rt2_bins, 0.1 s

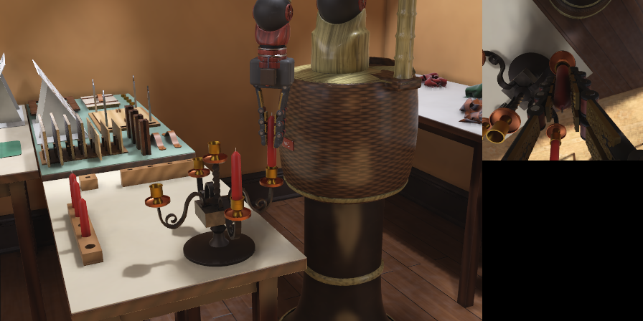R 366 211 1018, 2 0 -100, -74 67 -2, 18. Base. Camera 958 1289 1378, -41 -86 -32, -90 44 -3

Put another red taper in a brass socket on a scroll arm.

0 128 128 125 128 128 128 254 128 128 128
